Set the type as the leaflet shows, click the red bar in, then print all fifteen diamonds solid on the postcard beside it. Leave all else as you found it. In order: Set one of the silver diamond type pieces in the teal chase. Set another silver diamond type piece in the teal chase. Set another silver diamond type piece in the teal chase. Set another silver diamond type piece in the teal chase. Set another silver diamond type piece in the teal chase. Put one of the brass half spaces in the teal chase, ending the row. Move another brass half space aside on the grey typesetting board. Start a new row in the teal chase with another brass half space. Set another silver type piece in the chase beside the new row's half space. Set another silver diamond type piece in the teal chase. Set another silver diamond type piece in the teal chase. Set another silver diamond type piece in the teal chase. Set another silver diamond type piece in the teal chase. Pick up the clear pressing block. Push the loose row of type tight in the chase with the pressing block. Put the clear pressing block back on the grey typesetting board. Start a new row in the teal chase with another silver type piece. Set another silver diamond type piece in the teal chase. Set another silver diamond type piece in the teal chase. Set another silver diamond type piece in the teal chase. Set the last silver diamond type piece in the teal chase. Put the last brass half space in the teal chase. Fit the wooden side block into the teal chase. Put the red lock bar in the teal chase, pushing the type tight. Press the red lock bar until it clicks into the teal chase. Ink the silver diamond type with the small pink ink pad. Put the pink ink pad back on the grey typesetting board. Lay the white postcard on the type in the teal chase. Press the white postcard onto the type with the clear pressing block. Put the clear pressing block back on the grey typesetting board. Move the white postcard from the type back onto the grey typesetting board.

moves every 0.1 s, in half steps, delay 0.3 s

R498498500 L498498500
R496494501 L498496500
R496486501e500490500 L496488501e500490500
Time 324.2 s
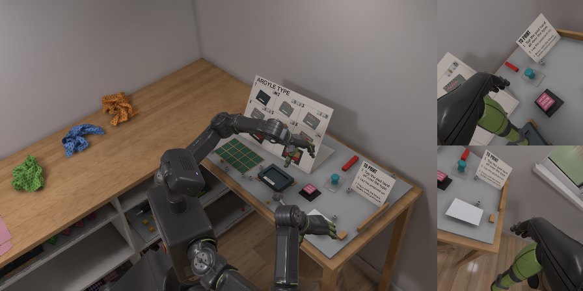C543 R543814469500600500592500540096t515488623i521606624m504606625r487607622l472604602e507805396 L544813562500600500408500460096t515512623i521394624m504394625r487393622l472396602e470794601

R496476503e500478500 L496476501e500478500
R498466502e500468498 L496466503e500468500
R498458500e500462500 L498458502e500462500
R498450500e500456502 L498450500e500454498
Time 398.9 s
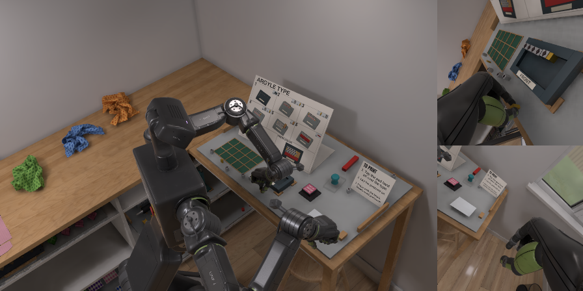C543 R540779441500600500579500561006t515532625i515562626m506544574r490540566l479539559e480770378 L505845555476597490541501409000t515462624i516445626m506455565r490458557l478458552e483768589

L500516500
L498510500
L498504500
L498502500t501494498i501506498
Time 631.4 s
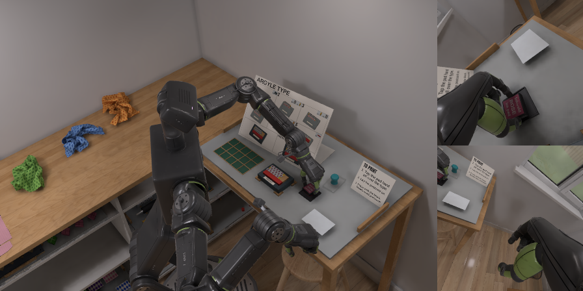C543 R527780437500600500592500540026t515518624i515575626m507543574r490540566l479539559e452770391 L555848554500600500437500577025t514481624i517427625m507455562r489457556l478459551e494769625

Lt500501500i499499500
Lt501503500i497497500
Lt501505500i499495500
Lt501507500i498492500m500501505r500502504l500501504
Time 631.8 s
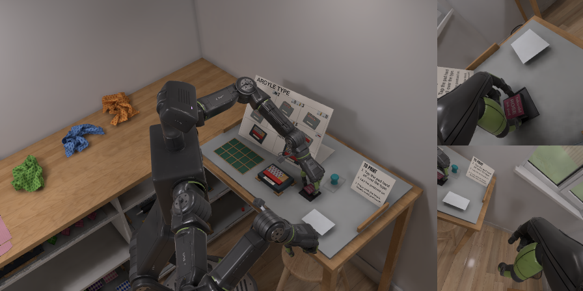C543 R527780437500600500592500540026t515518624i515575626m507543574r490540566l479539559e452770391 L555848553500600500436500577026t513482624i519427625m507455562r489457556l478459551e495769625

L496498503t501504500m500502507r500501503l500501503
Lt501501500i498499500m500502507r500502507l501502506
Lt501498500m500500506r500500504l500500503
Lm500500505r500500504l500500503
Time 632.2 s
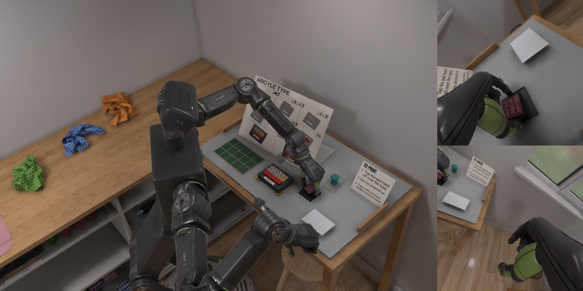C543 R528780437500600500592500540026t515518624i515575626m507543574r490540566l479539559e452770391 L555848553500600500437500577035t514488624i517419625m507455565r490458558l478459553e494770625

Lr500500502l500500502
Lr500500502
hold
R499498506t500495500i500505500 L498494502r500501501l501500501
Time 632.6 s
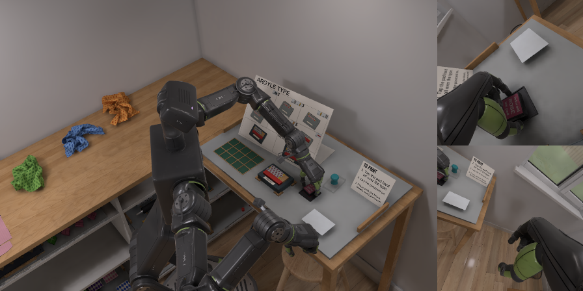C543 R527780437500600500592500540026t515518624i515575626m507543574r490540566l479539559e452770391 L555848554500600500437500577034t515487624i515420625m507457573r490458563l478460557e494770625

R506504523500498500500t500483500i500517500 L495476505500498500500
R515514546500496498500t500480500i500521500 L490456512500496500500r500501501e492468512
R522532567500494498500 L477442533500488500500l500500501
R527550582500492498500i501506499 L461434556500480500500
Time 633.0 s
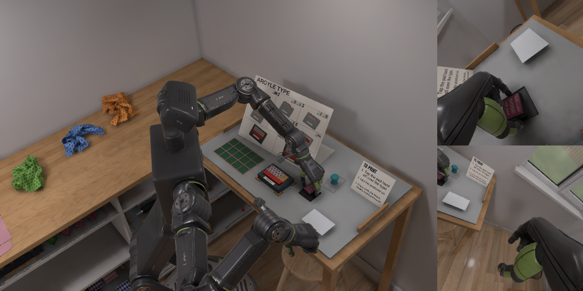C543 R528780438500600501591500540035t515513625i514581626m507543574r490540566l479539559e453769391 L554847554500600500436500577033t515487624i515420625m507457574r490459565l478460559e494769626

R529568592500490498500 L448430572500476500500
R531576594500490498500 L441428580500478500500
R531584592500490498500 L440428582500478500500e410464563
R531586592502490498500 L440428582500478502500
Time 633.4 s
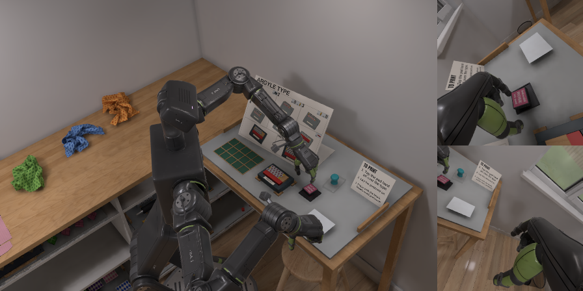C543 R534791455500600500589499546057t515498624i515596625m507543574r490540566l479539559e462765392 L548833564500600500427500568033t515487624i515420625m507457574r490460566l478461560e484759636

R533588590502492498500e585492533 L440428582500480502500
R533586590501492496500 L440428582500480502500
R533588592501490496500 L438428584500480502500
R531588592502490498500 L438430584500480502500
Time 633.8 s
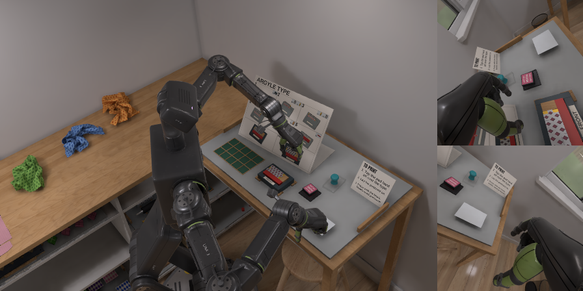C543 R541809474500600501585499552057t515497624i515596625m507543574r490540566l479539559e478763397 L535818582501600500417501556033t515487624i515420625m507457574r490460566l478460560e463753649

R531584590502492498500 L438430584500480502500
R530580586501492496500 L440430584500480502500
R527570579501492496500 L440432584502480502500
R525556569502492498500 L438432584502480502500
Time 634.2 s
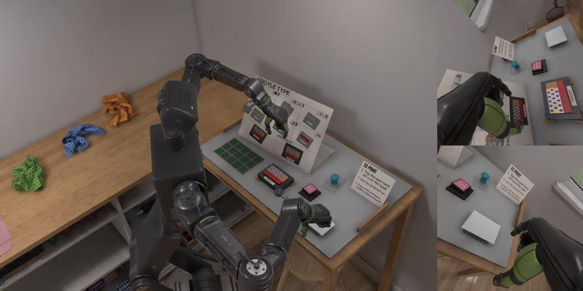C543 R548828493501600501582498558057t515497624i515596625m507543574r490540566l479539559e498766409 L523803600501600500409501542033t515487624i515420625m507457574r490460566l478460560e440757656

R520538555502494498500 L438434583500480502500
R515522540 L441438578500480502500
R508510521 L448444571500480502500
R503502506 L456454561500482502500
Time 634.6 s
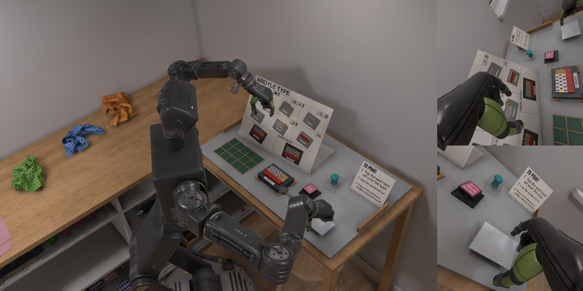C543 R553841508502600502578497563057t515497624i515596625m507543574r490540566l479539559e510773422 L510789618501600500404501527033t515487624i515420625m507457574r490460566l478460560e422765657

L466468547502486502500
L474480533502488502500e491514496
R500498498500498500500 L485490519e496510499
L495496505500498500500e502506500
